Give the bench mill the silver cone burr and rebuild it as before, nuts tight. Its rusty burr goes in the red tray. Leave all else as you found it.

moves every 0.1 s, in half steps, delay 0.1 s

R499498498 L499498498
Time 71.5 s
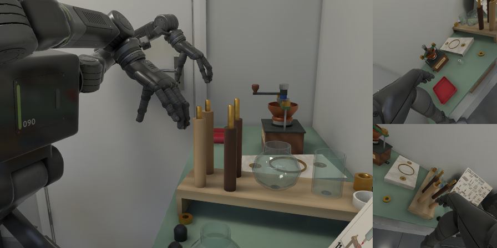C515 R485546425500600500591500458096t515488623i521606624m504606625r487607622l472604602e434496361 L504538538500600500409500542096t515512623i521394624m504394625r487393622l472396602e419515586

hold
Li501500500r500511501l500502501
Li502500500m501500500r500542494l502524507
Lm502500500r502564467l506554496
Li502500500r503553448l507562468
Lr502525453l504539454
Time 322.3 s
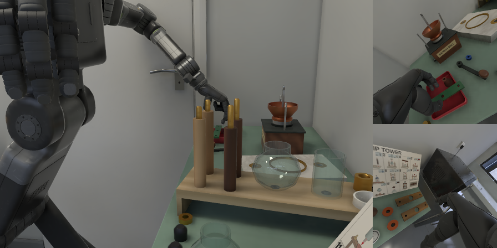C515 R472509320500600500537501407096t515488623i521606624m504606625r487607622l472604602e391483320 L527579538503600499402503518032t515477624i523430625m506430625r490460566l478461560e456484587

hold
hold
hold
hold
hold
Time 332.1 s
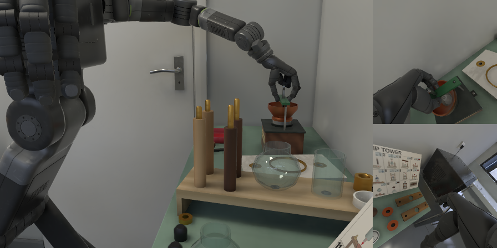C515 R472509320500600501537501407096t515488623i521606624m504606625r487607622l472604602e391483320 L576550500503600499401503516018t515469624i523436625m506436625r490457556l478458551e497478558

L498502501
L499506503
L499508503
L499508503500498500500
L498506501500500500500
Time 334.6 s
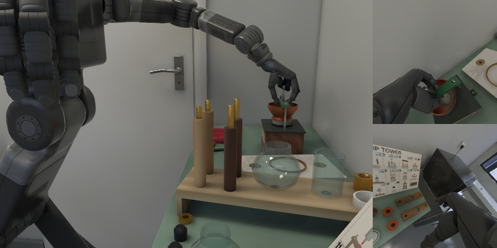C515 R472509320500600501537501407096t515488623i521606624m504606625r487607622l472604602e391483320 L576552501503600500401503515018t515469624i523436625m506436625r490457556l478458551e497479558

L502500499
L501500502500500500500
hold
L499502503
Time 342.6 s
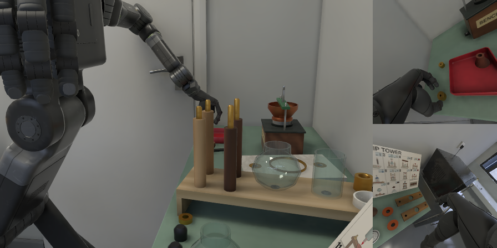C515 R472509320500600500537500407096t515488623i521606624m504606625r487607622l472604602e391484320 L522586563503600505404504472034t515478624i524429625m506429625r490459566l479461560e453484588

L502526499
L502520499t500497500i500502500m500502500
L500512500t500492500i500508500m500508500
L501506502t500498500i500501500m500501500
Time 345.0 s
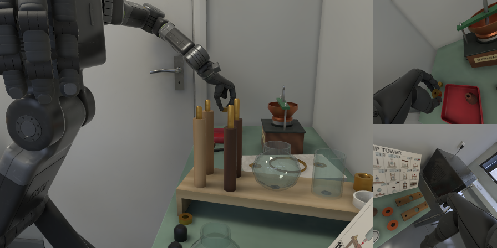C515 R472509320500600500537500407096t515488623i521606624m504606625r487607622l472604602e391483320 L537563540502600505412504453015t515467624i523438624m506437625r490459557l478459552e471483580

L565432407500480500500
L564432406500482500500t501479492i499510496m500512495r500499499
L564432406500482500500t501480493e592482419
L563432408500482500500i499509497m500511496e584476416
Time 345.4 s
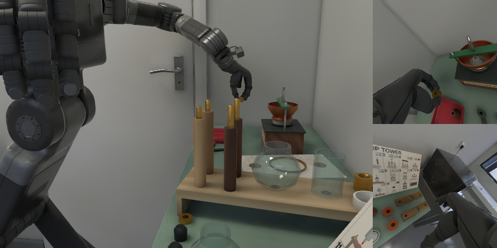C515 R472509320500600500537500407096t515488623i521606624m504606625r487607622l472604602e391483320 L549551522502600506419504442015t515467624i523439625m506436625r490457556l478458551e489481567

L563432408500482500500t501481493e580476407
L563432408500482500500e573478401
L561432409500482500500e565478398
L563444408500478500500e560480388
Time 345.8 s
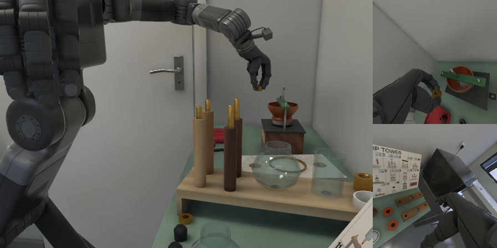C515 R472509320500600500537501407096t515488623i521606624m504606625r487607622l472604602e391483320 L561538505500600506426504433015t515468624i524439625m506436625r490457556l478458551e503477549

L564466406500474500500
L555504416499474498500
L539548442499476498500
L520570473501480497500
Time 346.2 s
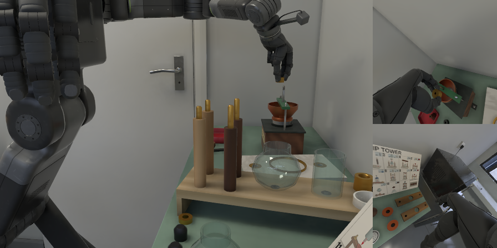C515 R472509319500600501537501407096t515488623i521606624m504606625r487607622l472604602e391483320 L572534487499600506438504422015t515468624i524439625m506436625r490457556l478458551e511478527

L507564492502486499500
L501538502
L500520504
L499508503
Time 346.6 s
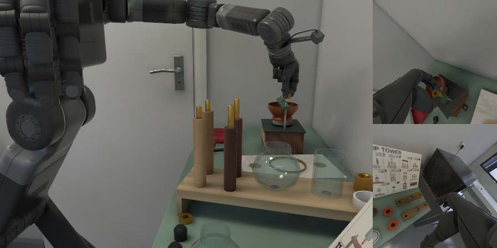C515 R472509320500600501537501407096t515488623i521606624m504606625r487607622l472604602e391483320 L574545485499600506444505417015t515468624i524439625m506436625r490457556l478458551e512484522

hold
L498500501
hold
hold
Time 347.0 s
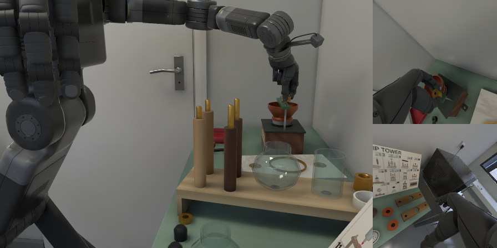C515 R472509320500600501537501407096t515488623i521606624m504606625r487607622l472604602e391483320 L574546485499600506444505417015t515468624i524439625m506436625r490457556l478458551e512484522

hold
L497498504498498501500
L495498504
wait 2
L497496504
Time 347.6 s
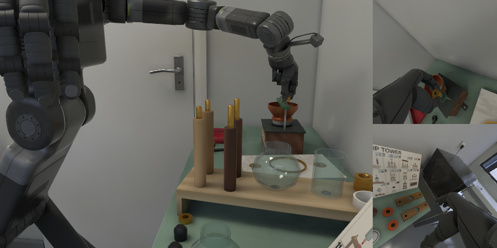C515 R472509320500600501537501407096t515488623i521606624m504606625r487607622l472604602e391483320 L574546485499600506445504417015t515468624i524439625m506436625r490457556l478458551e512484523

hold
hold
L501500502
L502502499
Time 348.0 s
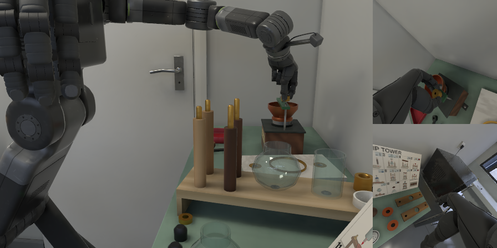C515 R472509320500600501537501407096t515488623i521606624m504606625r487607622l472604602e391483320 L574545485499600506445504417015t515468624i524439625m506436625r490457556l478458551e512484523

L502504499
L500504500500498500500
L499504503500486500500
L499504503500474500500
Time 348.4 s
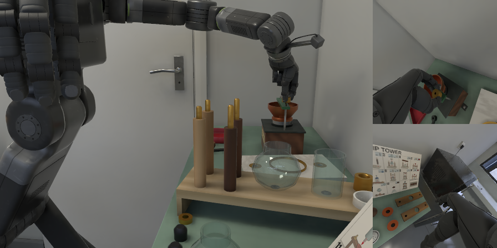C515 R472509320500600501537501407096t515488623i521606624m504606625r487607622l472604602e391483320 L574546485499600506447504415015t515468624i524439625m506436625r490457556l478458551e512485521

L499506503500464500500e505506460
L499508503500462500500
L499510503500460500500
L499508503500462500500
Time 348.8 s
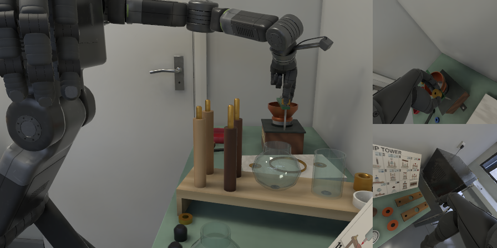C515 R472509319500600501537501407096t515488623i521606624m504606625r487607622l472604602e391483320 L574548485497600505469504405015t515468624i524439625m506436625r490457556l478458551e513487514

L499506503500474500500
hold
hold
hold
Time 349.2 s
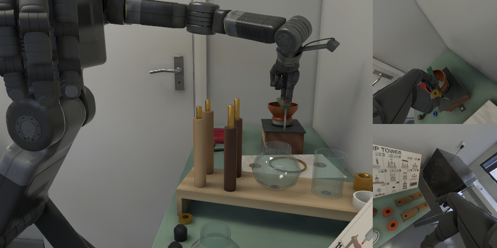C515 R472509319500600501537501407096t515488623i521606624m504606625r487607622l472604602e391483320 L574549485497600505480504402015t514468623i524439625m506436625r490457556l478458551e513488510

L496502502500530500500
L496502502500560500500
L496502502500594500500e492476599
L495502503500614500500
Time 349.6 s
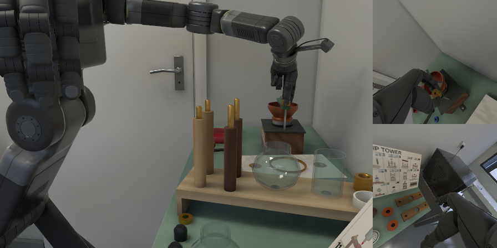C515 R472509319500600501537501407096t515488623i521606624m504606625r487607622l472604602e391483320 L574549485499600506451505413015t514468623i523439625m506436625r490457556l478458551e512486520

L495500503500626500500
L495500504498632501500e463478626
L494502505499630503500
L494500505500628500500
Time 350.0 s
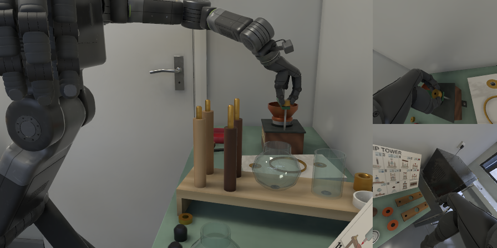C515 R472509320500600501537501407096t515488623i521606624m504606625r487607622l472604602e391483320 L574549485502600505403504476015t515468624i523439625m506437625r490457556l478458551e506482542

L495500504500616500500e461482576
L495502504499602498500
L496502506498588501500e479476534
L496502506497578499500
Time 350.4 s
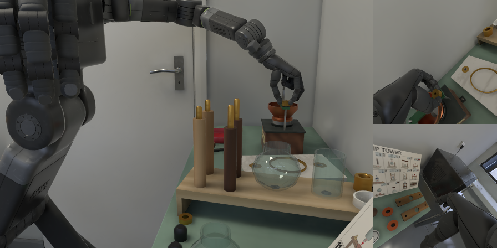C515 R472509320500600501537501407096t515488623i521606624m504606625r487607622l472604602e391483320 L573549485505600503410503542015t515468623i523439625m506437625r490457556l478458551e501479553

L498500505500572500500t502480493m500512495
L498500505499566498500
L501500506500566500500
L501500506500570500500e497564495
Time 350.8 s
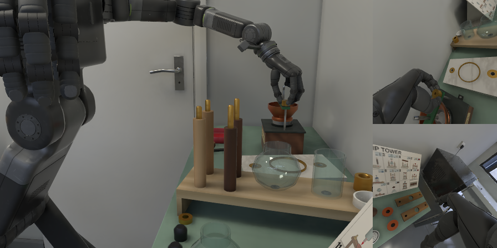C515 R472509320500600501537501407096t515488623i521606624m504606625r487607622l472604602e391483320 L573549486506600500437503577015t515468624i524439625m506437625r490457556l478458551e500480554

L501500506500576500500e505578478
L501500506497578499500e514578460
L501500506498580501500
L501502506500578500500t501483495i499507498m499510496
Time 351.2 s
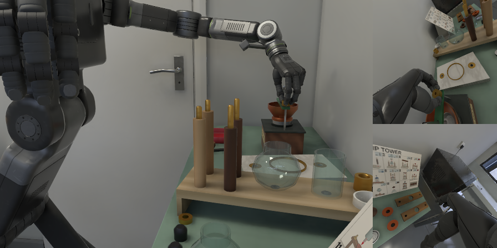C515 R472509320500600501537501407096t515488623i521606624m504606625r487607622l472604602e391483320 L573549486505600497481504598015t516468624i524439625m506437625r490457556l478458551e502493547

L500500504500558500500t500493498i499503499m500504498
L499500503500534500500t500501500i500499500m500499500
Lt500501500
Lt500502500i500498500m500498500
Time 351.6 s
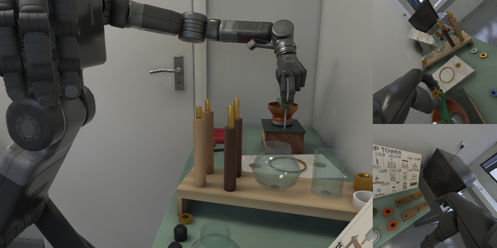C515 R472509319500600501537501407096t515488623i521606624m504606625r487607622l472604602e391483320 L573549486504600495508504600019t516470624i524437625m506435625r490457556l478458551e506494539

Lt500502500i500498500m500498500
Lt500504500i500495500m500496500
L499500503t500505500i500495500m500495500r500503503l500501501
Lm500497500r500502506l501502505
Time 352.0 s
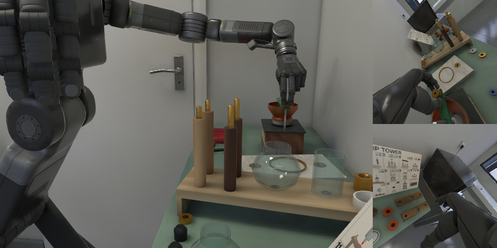C515 R472509320500600501537501407096t515488623i521606624m504606625r487607622l472604602e391483320 L573549486504600496508504600026t516473624i524433625m506431625r490458556l478458551e506494539

L499498503500498500500i500498500r500501505l500501504
L499498503500478500500t499501500i500499500r500500503l500500504
L499498503499450498500r500500502l500501504
L499498503499428498500r500500502l501501504e465484576
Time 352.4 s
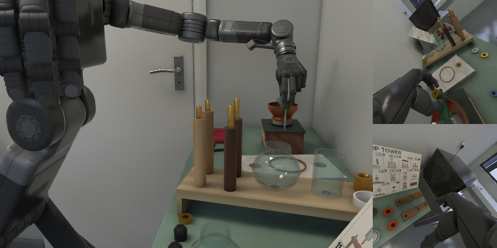C515 R472509319500600501537501407096t515488623i521606624m504606625r487607622l472604602e391483320 L573549486504600497495503600030t515476624i524431625m506430625r490459562l478460556e504494543

L498496501499420498500r500500502l501501503
L498496501500418500500r500500502
L497498499498420501500r500500502
L499498498498424501500r500500502
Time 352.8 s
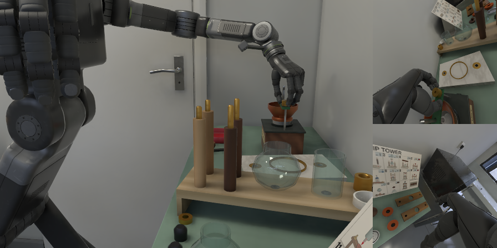C515 R472509320500600501537501407096t515488623i521606624m504606625r487607622l472604602e391483320 L573549487506600500446503584031t515476624i524431625m506430625r490459564l479461559e499489554

L498498496498430501500e500458509
L499498498498430501500
L499498498500426500500
L500500500500420500500
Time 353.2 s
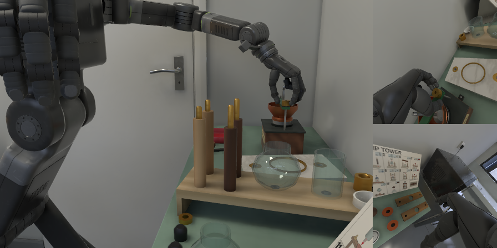C515 R472509320500600501537501407096t515488623i521606624m504606625r487607622l472604602e391483320 L573549486505600502414503551031t515476624i524431625m506430625r490459566l479461559e499483555

L502498499499412498500
L504498500499398498500
L504498498499384498500e541512423
L504498498500376500500
